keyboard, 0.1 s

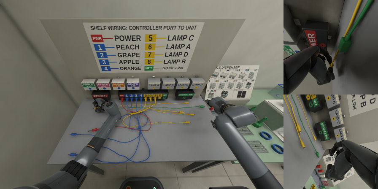R 453 475 361, 52 81 28, -24 -17 95, 16, tips 17 24 107, 26 68 109, 6 44 75, -13 41 67. L -361 594 457, -77 64 -8, 30 24 -92, 1, tips 16 -33 108, 25 -55 110, 6 -44 69, -13 -40 60. Base. Camera 617, 0 70 71, 100 0 0

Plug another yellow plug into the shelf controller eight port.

L> x1 thumb 1 0 0 middle 0 0 -1 ring 0 -1 -1
